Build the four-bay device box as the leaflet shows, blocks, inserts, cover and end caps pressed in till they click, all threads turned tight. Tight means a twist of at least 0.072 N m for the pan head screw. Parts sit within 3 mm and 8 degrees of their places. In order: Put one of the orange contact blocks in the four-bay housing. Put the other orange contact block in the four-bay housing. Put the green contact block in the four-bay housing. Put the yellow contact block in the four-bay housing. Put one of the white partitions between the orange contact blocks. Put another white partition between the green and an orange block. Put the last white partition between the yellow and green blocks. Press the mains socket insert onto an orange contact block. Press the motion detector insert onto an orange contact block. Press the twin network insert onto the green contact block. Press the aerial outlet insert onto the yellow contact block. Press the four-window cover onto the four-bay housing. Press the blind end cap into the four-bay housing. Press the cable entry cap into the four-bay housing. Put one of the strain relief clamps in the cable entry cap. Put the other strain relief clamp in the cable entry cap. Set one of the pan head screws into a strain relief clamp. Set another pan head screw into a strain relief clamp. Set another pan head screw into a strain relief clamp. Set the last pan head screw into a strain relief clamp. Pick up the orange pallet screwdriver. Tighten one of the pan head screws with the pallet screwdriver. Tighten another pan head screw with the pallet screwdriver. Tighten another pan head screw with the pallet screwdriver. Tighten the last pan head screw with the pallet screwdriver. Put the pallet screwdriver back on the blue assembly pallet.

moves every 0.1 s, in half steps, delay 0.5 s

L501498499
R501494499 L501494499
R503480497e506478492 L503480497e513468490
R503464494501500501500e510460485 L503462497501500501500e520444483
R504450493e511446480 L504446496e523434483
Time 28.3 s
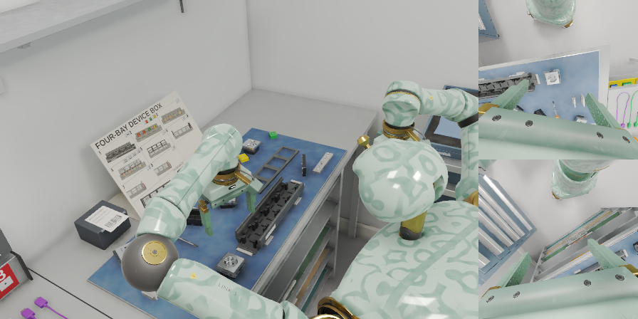C535 R580669456500600500419500442110e640643483 L478673428499600500418499442110e450631363

R504444496e510444482 L503442494e523436486
R500452500e509448483 L500452497e518444490
R499456501e507450484 L500456500e517448492
R500456500e507450484 L500458500e517450494
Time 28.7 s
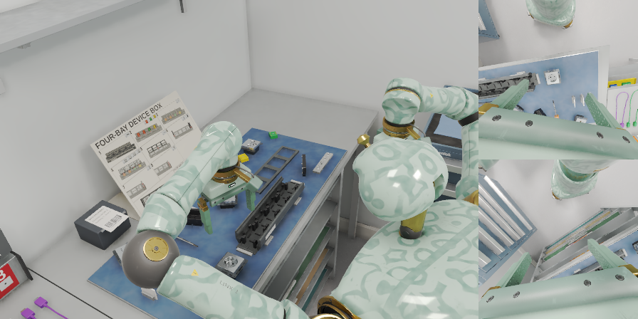C535 R580668456501600500419501442110e640642482 L478672428499600499419499442110e451629362

R501460499e507454487 L500460500e514456494
R500460500e507456487 L500460500e513456496
R499460501e504454487 L499460501e514456497
R500466503e506456489 L500466503e511458497
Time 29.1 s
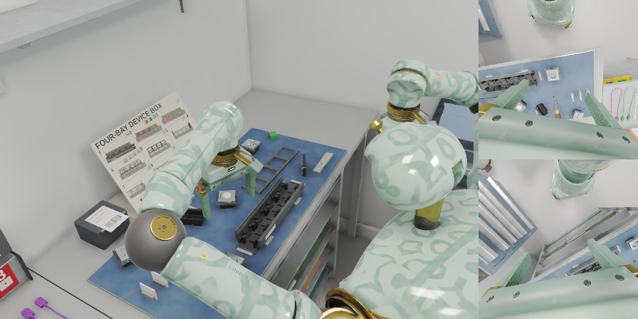C535 R581656455500600500419500442110e643630478 L478659427499600500418499442110e455615359

R500480503e506468492 L499480501e507468499
R499494501500500500500 L499494501
L499502501499500499500
hold
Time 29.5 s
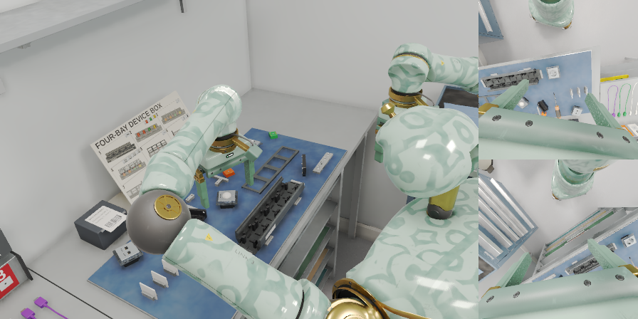C535 R581647455500600500419500442110e644620475 L478651427499600500418499442110e459605358

R500496500500500500500
hold
R492494500501500501500 L502486484507500504500
R472486505506500503500 L497466463521500513500
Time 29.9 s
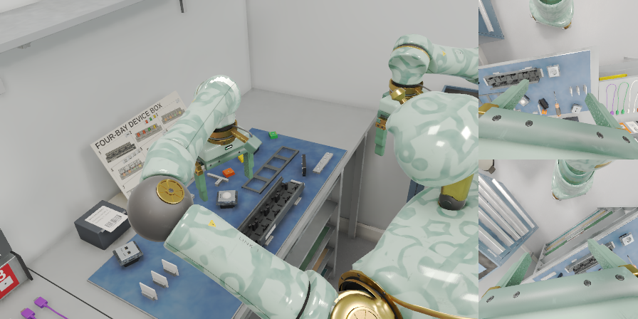C535 R580644455500600500419500442110e645614474 L478648428499600500418499442110e460599358

R441480511511500509500 L495454443531500520500
R407482513518502513500 L495464438532500521500
R385490520521502516500 L498480452525502517500
R380496526521502516500 L497494477
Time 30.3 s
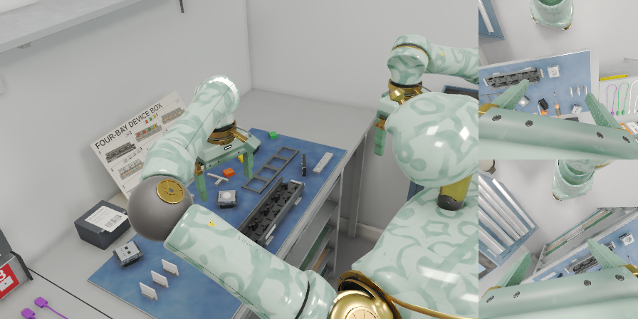C535 R580644456500600500419500442110e645614474 L478648428499600500418499442110e460599359

R394498523520502514500 L499498496501500501500
R424500516515500513500
R455500508511500509500
R480498503 L504498499
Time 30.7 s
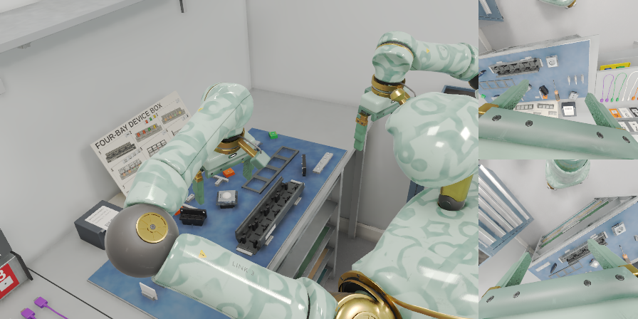C535 R565640458494599510418501442110e636610475 L477640417486597521418500443110e457598342

hold
hold
hold
hold
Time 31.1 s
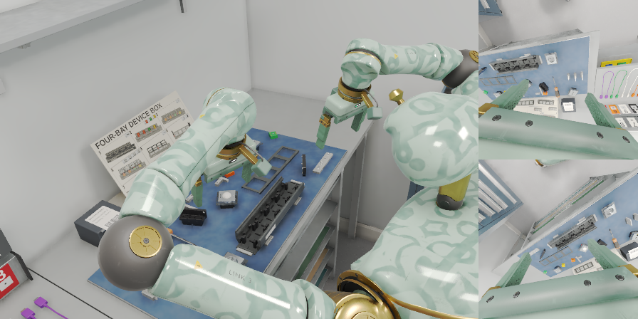C535 R546640463486597521418500443110e620607475 L477640416484596523418500443110e456599338

hold
R501498499 L500498497
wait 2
R501498499
hold
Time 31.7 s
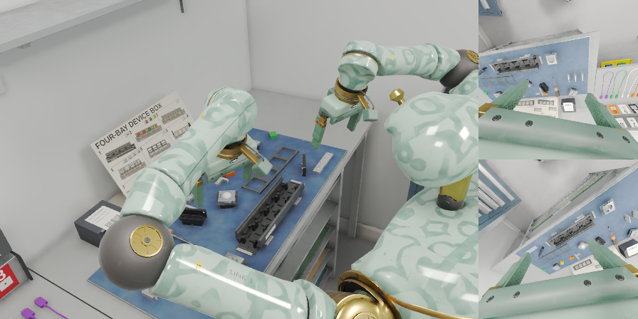C535 R544640463485596523418500443110e618607475 L477640416484596523418500443110e456599338

hold
B501498502
B504493505
L501498501 B507487508
B511482512
B514477516
B517473519
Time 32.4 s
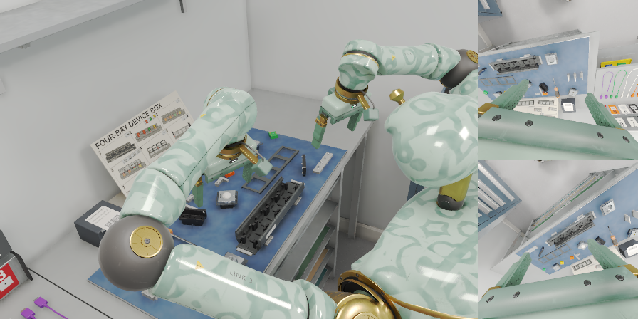C535 R545640463485596523418500443110e618607475 L477640415484596523418500443110e456599338

B519468522
B521465525
B523461527
B525458529
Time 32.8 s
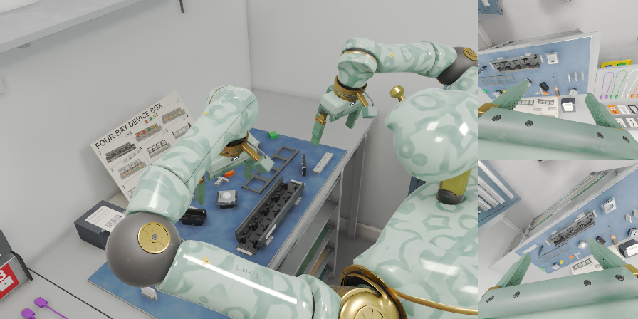C535 R544640467484596523419500441110e617607481 L478640418484596523419500441110e459599340

B527456531
B528455532
B529453532
B529453532
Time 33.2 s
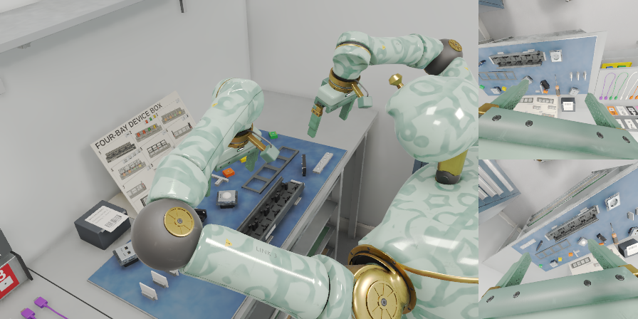C535 R543640478483596522423500436110e615607496 L480640425482596522423500436110e466598346

B529454532
B528455532
B527456531
B525459529
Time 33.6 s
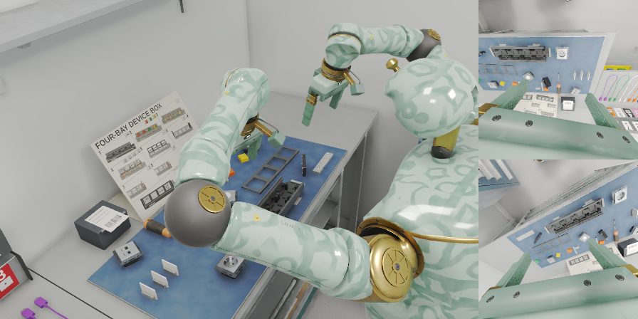C535 R540640494481596520429500430110e610607519 L482640435480596520429500429110e475598355

B523461527
B521464525
B519468522
B517473519
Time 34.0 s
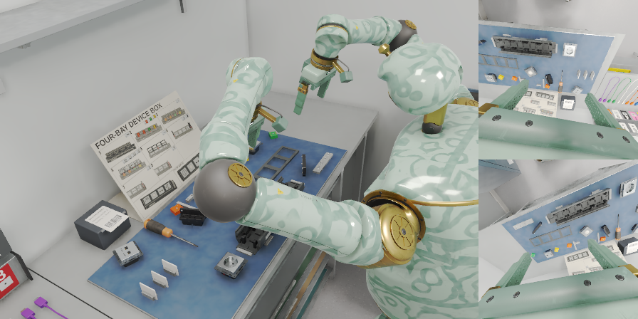C535 R537640509479596518435500424110e603607542 L483640446479596518435500424110e484598367

B514477516
B511481513
B507487509
B504493505
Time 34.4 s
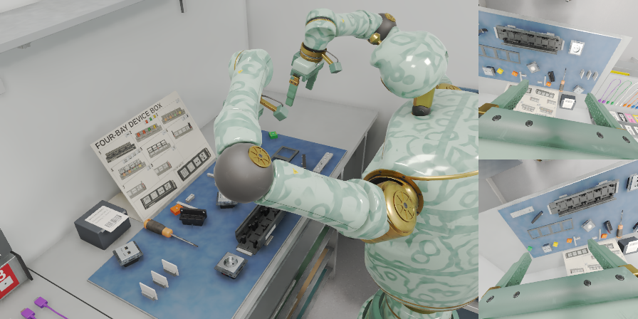C535 R531640524478596516442500418110e595607561 L484640457477596516443500418110e491598376

hold
hold
hold
hold
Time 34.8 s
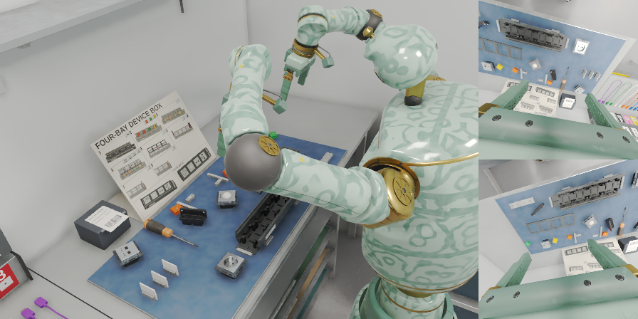C535 R527640532477596515446500416110e590607572 L483640462476596515447500415110e495598383

R493502504496514501500 L493500510500492497460
R483504511490530501500 L483504520501480493460
R469516520484552501500 L470518535503466489460
R459532524480570500500 L460534548504458487467
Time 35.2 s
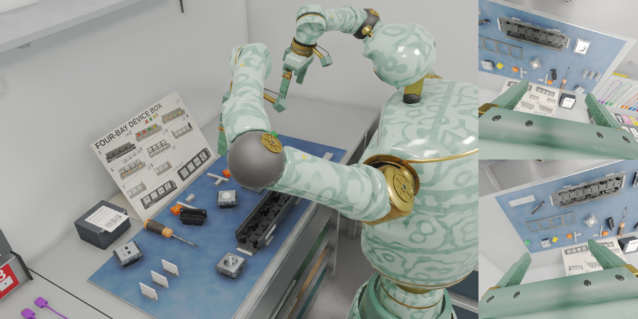C535 R526640533477596515447500415110e589607574 L483640463476596515447500415110e495598384

R455548525480580500500 L456550555504452484500
R455562528480580500500 L454566553504450484500
R456576527482580501500 L454582553503450486500
R456588527483582500500e466572503 L456596555502450487500
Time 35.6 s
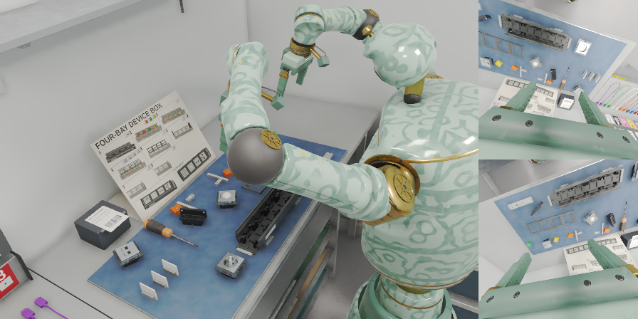C535 R525640535478596514439497421110e588608574 L481640465478596514453502412070e495598386

R456598527486582497500e465578498 L454608556502448487500
R456608527486582497500e468584496 L453616555502448487500
R455616525489582497500 L454626553500448489500
R456622527490582496500 L454634553499450490500
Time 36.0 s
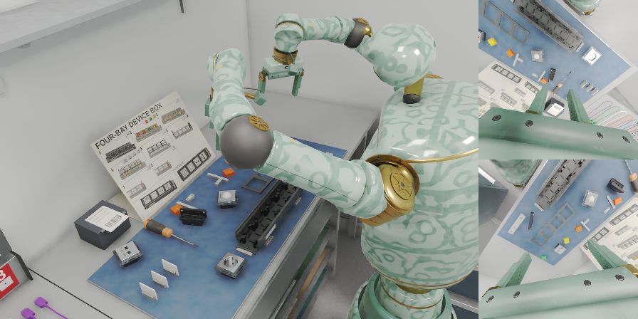C535 R515649540485598510407489465110e581615574 L473650476484598510485507401037e491599399

R457624525492580494500 L456636552499450490500e487600589
R460618522493574496500 L459630549497454491500e498610586
R470592518497558497500 L469604537497464494500
R482562513499538499500 L481570524499476496500
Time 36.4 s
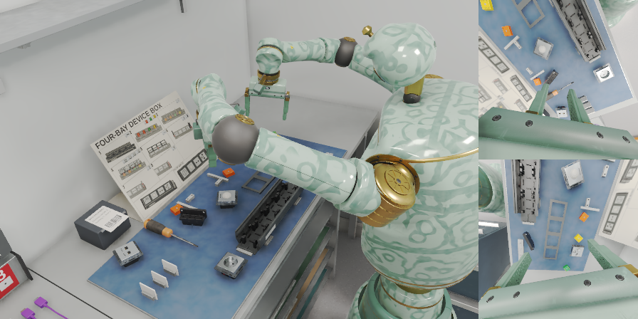C535 R506670546492600505404491525110e574631573 L463672487492600505523507403037e486608415

R491528506500518500500 L493532513501486499500
R497508500 L499510504
hold
hold
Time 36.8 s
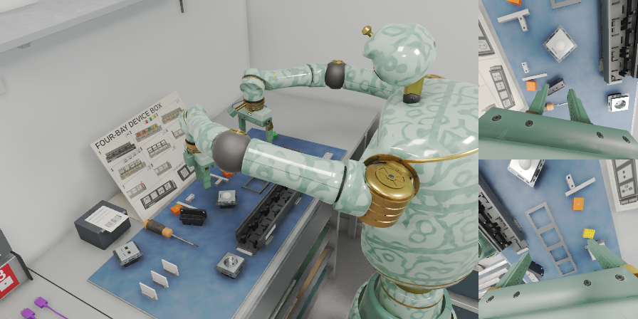C535 R496695551499600501434499575110e567647568 L454700498498600501555501417037e484627434

hold
B502501500
B505502500
B508503500
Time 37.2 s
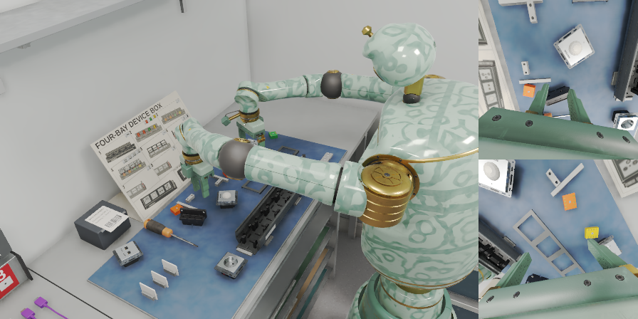C535 R493704553500600500448500585110e564652565 L451709501500600500565500424037e486636441

B511504500
B515505500
B517506500
B518506500
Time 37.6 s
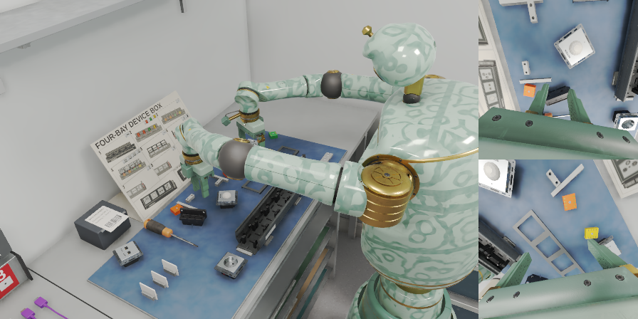C535 R493704553500600500448500585110e564652565 L451709501500600500565500424037e485636440

B519507500
B520507500
B519507500
B518506500
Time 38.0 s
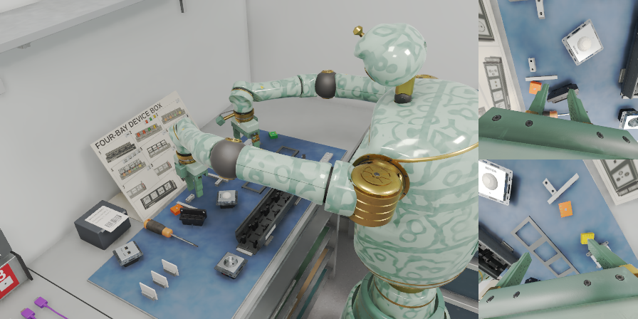C535 R488704554500600500448500585110e560652566 L445709503500600500565500424037e481636441

B515505500
B513505501
B510504501
B507503500
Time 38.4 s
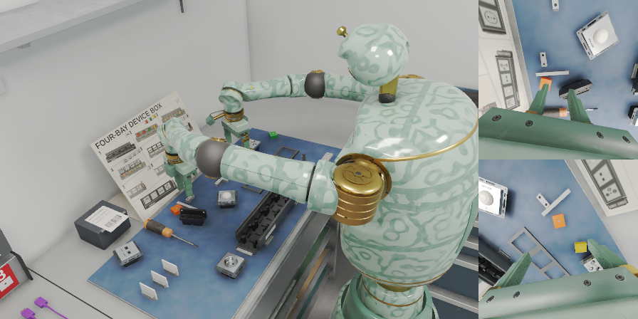C535 R479704556500600500448500585110e551652568 L437709504500600500565500424037e473636443

hold
hold
hold
hold
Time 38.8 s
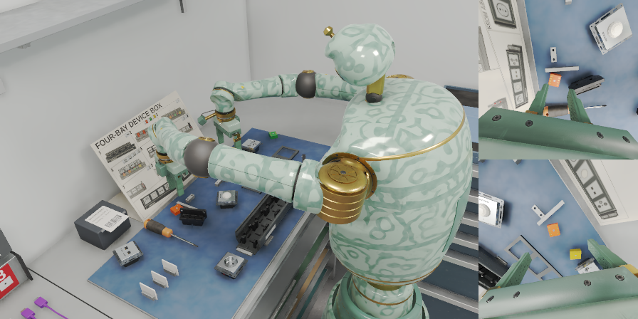C535 R473704557500600500447500585110e544652569 L430709505500600500565500424037e466636444

hold
L497522500
L496544499500502500500
L496556499
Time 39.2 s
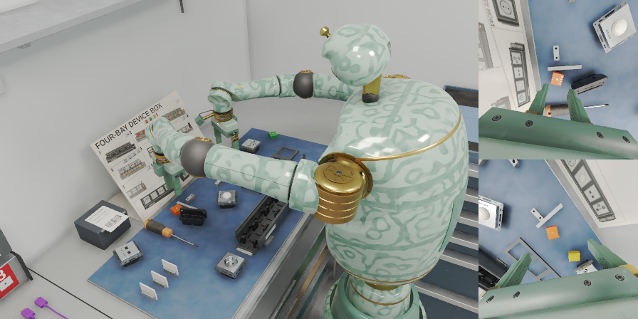C535 R471704557500600500447500585110e542652570 L429709506500600500565500424037e464636445

L496552499
L500552500
L501552501
L500540500
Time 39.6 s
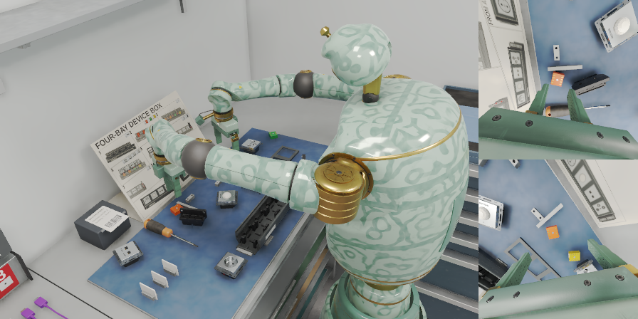C535 R471704557500600500447500585110e542652570 L429712506500600500565500424037e464637445

L499524499
L500510500
hold
hold
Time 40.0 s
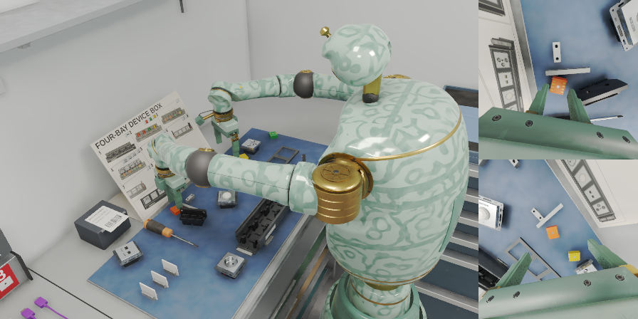C535 R471704557500600500447500585110e542652570 L428724506501600500564500423037e465645447

L501498499
hold
hold
L501498499500500500463
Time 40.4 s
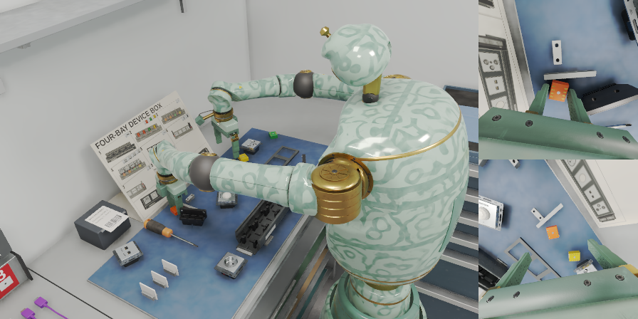C535 R471704557500600500447500585110e542652570 L428729506500600500564500423037e466650449

hold
hold
hold
L500496500
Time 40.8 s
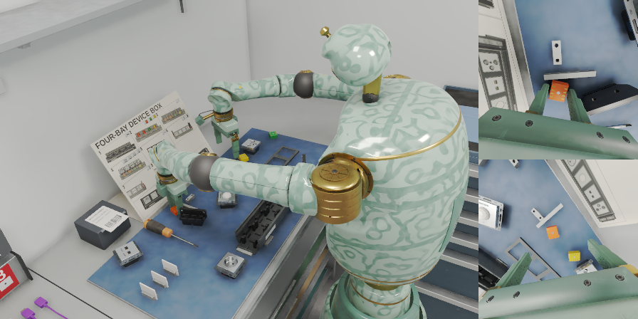C535 R471704557500600500447500585110e542652570 L428729506500600500564500423037e466650449

L500486500
L501472501
L501458499
L501448499
L501446499
L504446499500502500500e494458491
